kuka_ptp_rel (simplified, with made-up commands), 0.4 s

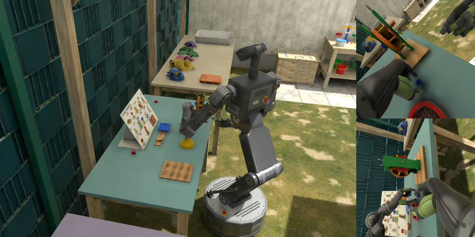R joints 19 30 -99 107 102 62 47, 292 51 88, 43 87 26, 83 -27 -48, 20, tips 15 22 124, 15 71 125, 6 44 75, -10 40 66, -22 39 60. L joints 14 43 -33 109 -122 60 157, 404 167 29, 0 0 -100, -55 84 0, 20, tips 15 -22 124, 15 -72 125, 6 -43 75, -10 -40 66, -22 -39 60. Torso joints 465. Base. Camera -1195 1392 1282, 71 -48 -52, -55 -84 2

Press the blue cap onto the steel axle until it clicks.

L: PTP_REL {A1 -0.46, A2 -0.57, A3 -0.33, A4 -1.49, A5 -0.22, A6 -1.14, A7 -1.18}
